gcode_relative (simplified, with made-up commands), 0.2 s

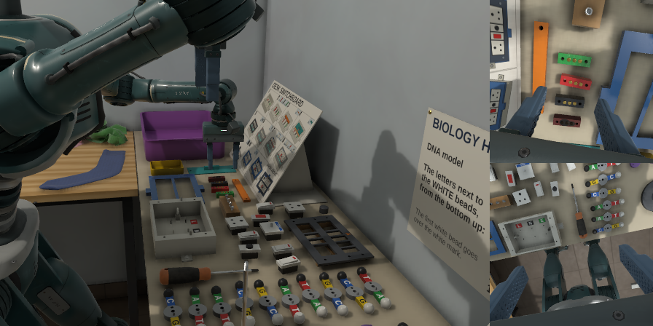R 349 -50 389, 0 0 -100, 0 -100 0, 110. L 466 339 85, 1 -1 -100, -99 11 -1, 59. Base. Camera 203 -884 562, 24 90 -35, 97 -25 4

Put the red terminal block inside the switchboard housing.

T2 G91 G1 X-5.2 Y0.7 Z-23.2 A0.0 B0.1 C0.5 S58.6
